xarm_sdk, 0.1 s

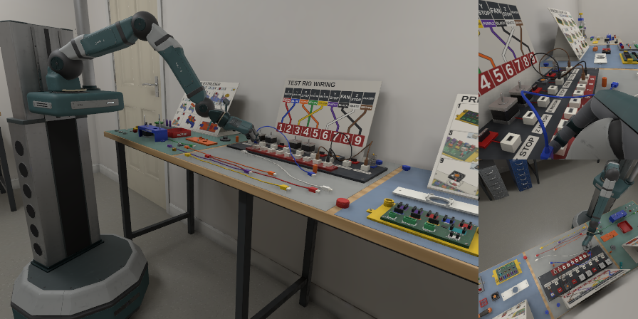R 706 335 53, 26 67 -69, 95 -31 5, 4, tips 16 33 125, 16 59 127, 7 45 63. Base. Camera 1189 -720 297, -45 85 -27, 88 47 3
arm.set_servo_cartesian([706.0, 334.5, 52.5, 175.6, -45.9, 75.3])
arm.set_gripper_position(32)
arm.move_thumb(15.5, 33.4, 124.7)
arm.move_index(16.1, 59.3, 126.6)
arm.move_middle(6.7, 44.7, 62.8)
base.move(0.0, 0.0, 0.0)

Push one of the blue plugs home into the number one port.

arm.set_servo_cartesian([705.3, 334.8, 49.1, 175.7, -45.9, 75.3])
arm.set_gripper_position(0)
arm.move_thumb(17.0, 44.8, 121.5)
arm.move_index(17.5, 49.1, 123.5)
arm.move_middle(6.7, 44.7, 63.6)
